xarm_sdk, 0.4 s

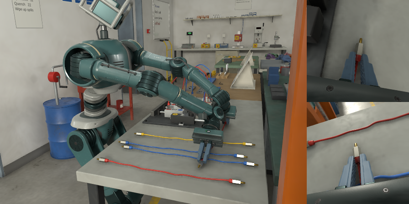R 556 -271 19, -7 -83 -56, -100 9 0, 10. L 596 161 21, 6 67 -74, 99 -10 -1, 11. Base. Camera 704 -1136 469, -34 90 -26, 94 35 -3
right.set_servo_cartesian([556.1, -271.1, 19.0, -179.7, -56.1, -95.6])
right.set_gripper_position(79)
left.set_servo_cartesian([596.5, 161.4, 20.6, -179.3, -41.9, 83.8])
left.set_gripper_position(87)
base.move(0.0, 0.0, 0.0)

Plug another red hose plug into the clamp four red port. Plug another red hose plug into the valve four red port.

right.set_servo_cartesian([553.8, -253.5, 107.9, -180.0, -47.3, -95.2])
right.set_gripper_position(2)
left.set_servo_cartesian([591.1, 161.4, 106.1, -180.0, -33.7, 84.7])
left.set_gripper_position(2)
base.move(-0.1, 0.0, 0.0)
